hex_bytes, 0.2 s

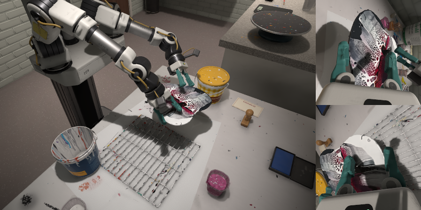R 43 546 515, 52 82 -23, -75 31 -58, 57. L 114 537 672, 38 54 -75, -51 -55 -66, 72. Camera 724, 0 70 72, 100 0 0

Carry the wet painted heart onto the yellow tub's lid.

7616198578257E67C03C790E66775C81E8277FE000
